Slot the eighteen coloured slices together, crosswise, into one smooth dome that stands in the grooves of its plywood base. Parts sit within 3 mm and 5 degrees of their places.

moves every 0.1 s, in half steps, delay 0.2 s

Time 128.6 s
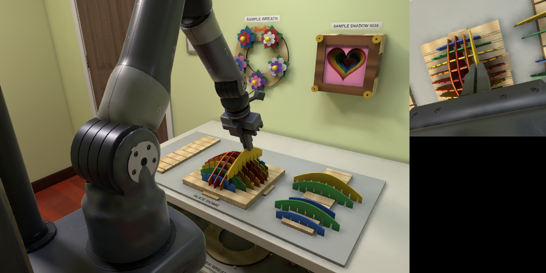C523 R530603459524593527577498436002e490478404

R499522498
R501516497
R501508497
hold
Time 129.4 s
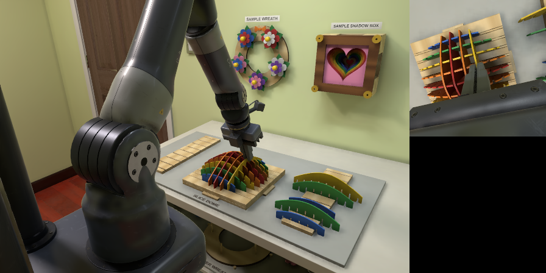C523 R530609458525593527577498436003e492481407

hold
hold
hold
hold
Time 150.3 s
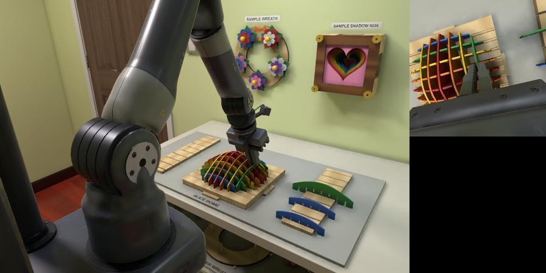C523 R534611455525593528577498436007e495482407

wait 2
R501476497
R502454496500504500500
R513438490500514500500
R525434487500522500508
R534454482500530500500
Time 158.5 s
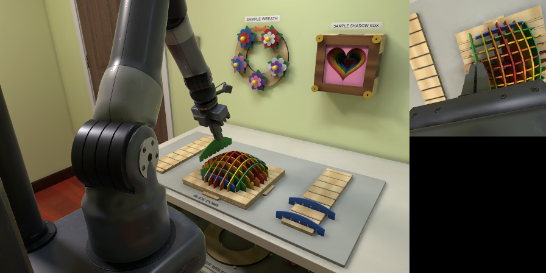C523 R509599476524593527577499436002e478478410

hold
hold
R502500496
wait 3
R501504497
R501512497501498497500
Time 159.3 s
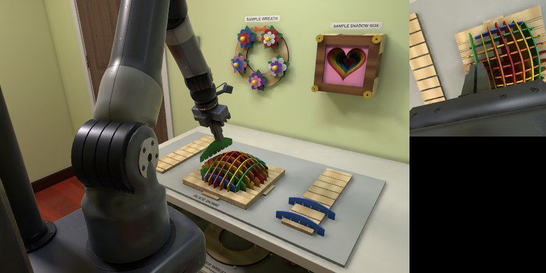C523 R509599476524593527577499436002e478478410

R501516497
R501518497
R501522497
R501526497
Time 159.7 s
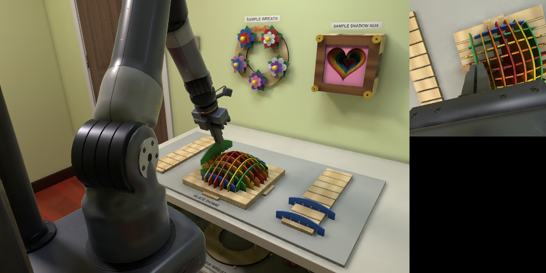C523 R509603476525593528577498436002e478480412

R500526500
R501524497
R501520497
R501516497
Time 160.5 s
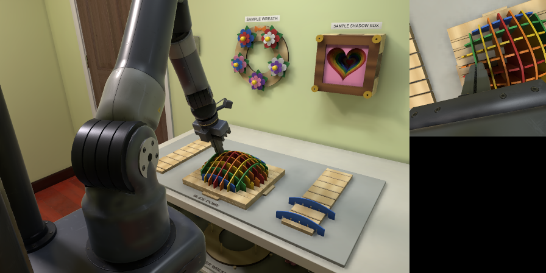C523 R509611476525593527577498436002e480485418

R502498499500500500510
R502498499500500500506
R501498497
hold
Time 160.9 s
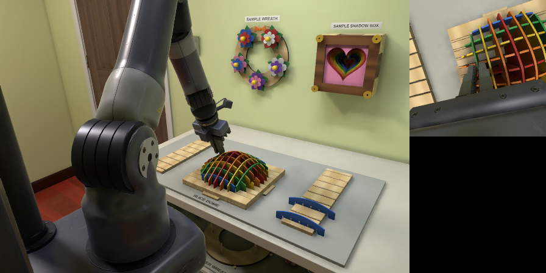C523 R509611476525593527577498436009e480485418

hold
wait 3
R501476497
R501452495500502500500
R511432479500512500500
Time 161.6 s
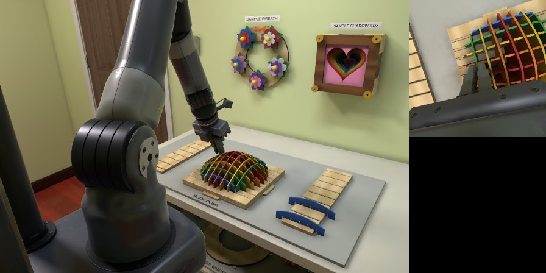C523 R509611476525593527577498436007e480484418

R525428464500520500508
R534452449500528500500
R540482438500536500500
R543502436500538500500
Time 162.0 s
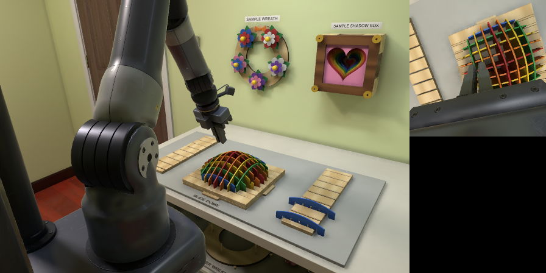C523 R512598472527593525572498430009e478477408

R543512436500538500500
R543514436500538500500
R543514436500538500500
R542514435500538500500
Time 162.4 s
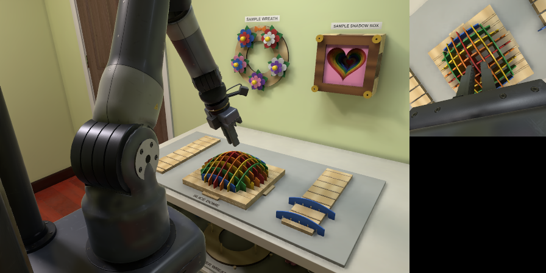C523 R522597457533593516546498411015e481475402

R542514435500538500500
R541514436500538500500
R541514436499538498500
R541514436499538498500
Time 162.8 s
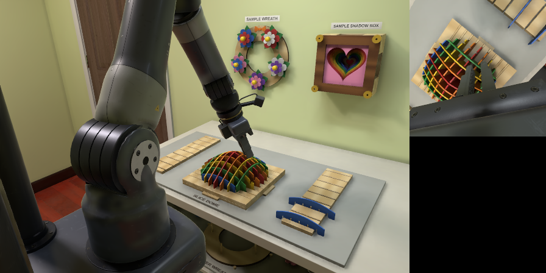C523 R530600444536593507522499403015e485475400

R541514436500538500500
R539514437500536500500
R538514435500536500500
R540514434500538500500
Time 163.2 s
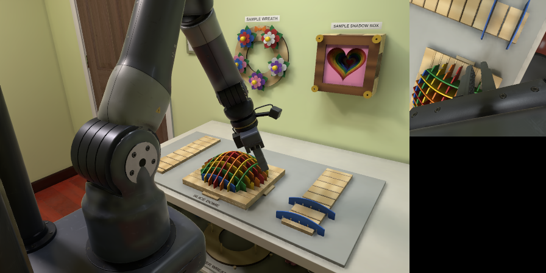C523 R540604428537593495490499401015e492476399

R541514436499538498500
R539514437499538498500
R539514437502538499500
R538520435502538499500
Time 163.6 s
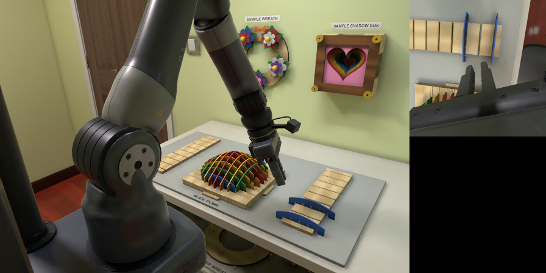C523 R548607414534593484462498408015e500479396

R535526442500534500500
R525532459500524500500
R513534478499512498500
R504524491499504498500
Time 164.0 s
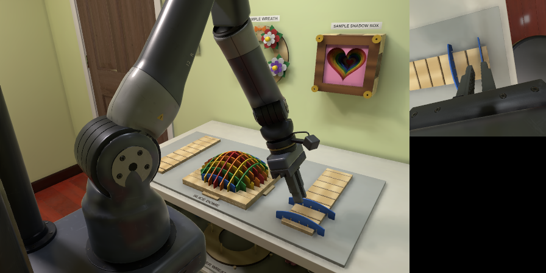C523 R555612402529593477440499420015e507482394

hold
R499498498500500500500
hold
R500502500
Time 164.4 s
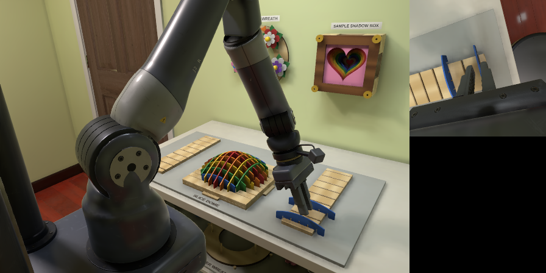C523 R557617400528593475436499423015e511485395

R500510500
R499520498
R499524498
R499522498
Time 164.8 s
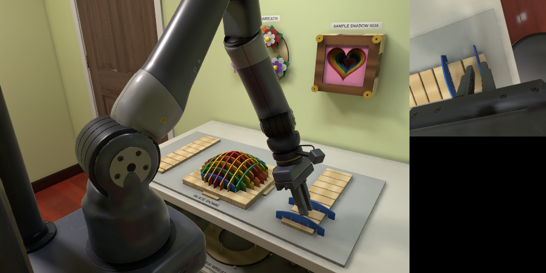C523 R557618400528593475436499423015e512486396

hold
R499502498
hold
R499500498500500500486
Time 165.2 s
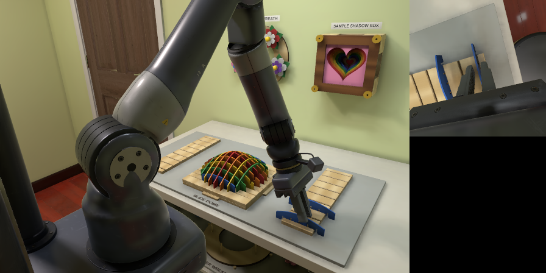C523 R557622399528593475436499423015e515489397

hold
hold
hold
hold
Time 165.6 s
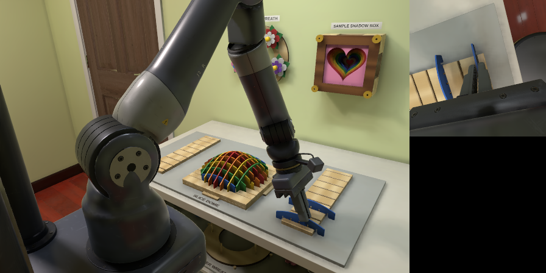C523 R557622399528593475436499423003e515489397

hold
R500488500
R500468500
R497448507500494500500
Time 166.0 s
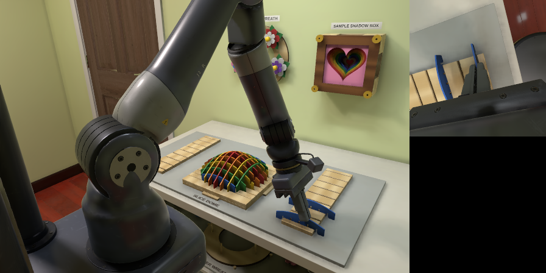C523 R557622399528593475436499423002e515489397

R493436519500482500500
R488442531500472500500
R488464538500466500500
R486484539500464500500
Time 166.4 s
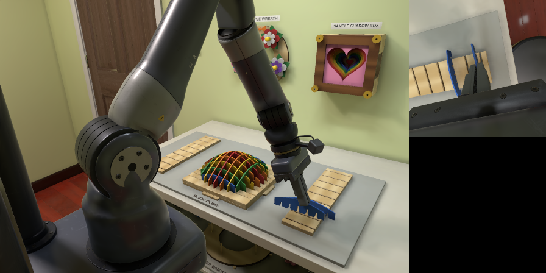C523 R556611403531593478443499418002e508482394

R487492541500464500500
R485496542500464500500
R485498542501462502500
R485496542501464502500
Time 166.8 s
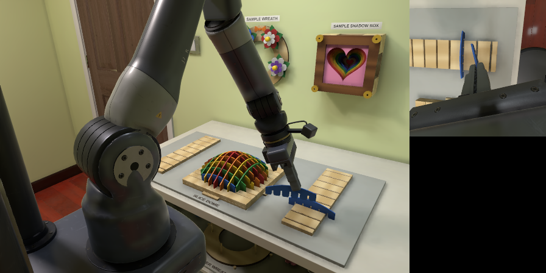C523 R553607413536593488471499404002e501478394

R485496542500464500500
R485496542500462500500
R484496540500464500500
R484496540500464500500
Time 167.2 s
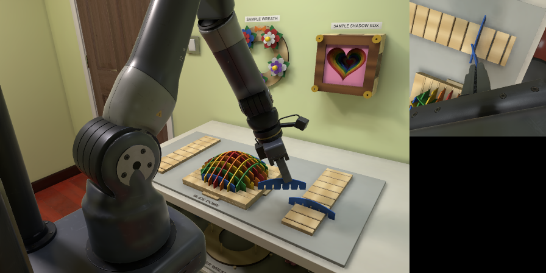C523 R550606422537593498499498400002e498478396

R485496542501464502500
R485496542501464502500
R484496540502464499500
R483496541502464499500
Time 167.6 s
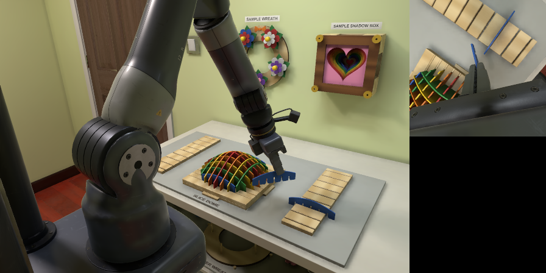C523 R547606430536593507523499403002e497477397

R483496541500462500500
R484496540500464500500
R483496541500464500500
R482496539500464500500
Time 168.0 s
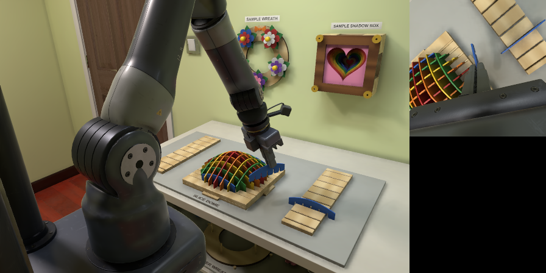C523 R543605441532593518552499415002e495478399

R483496538500464500500
R485500533501468502500
R488510523501476502500
R494510513500486500500
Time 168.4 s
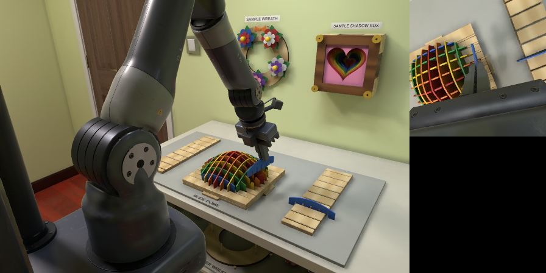C523 R540604449527593525570499429002e495478400

R498504504
hold
hold
hold
R500506500
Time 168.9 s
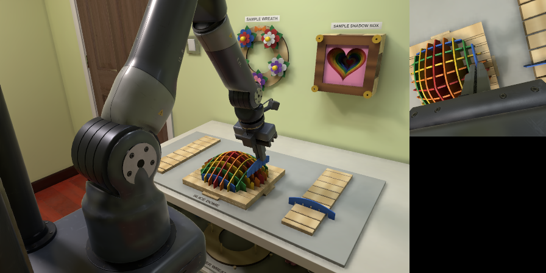C523 R539606451524593527576499435002e496479402

R498512501499498498500
R497516499
R499518498
R501520497
R501520497
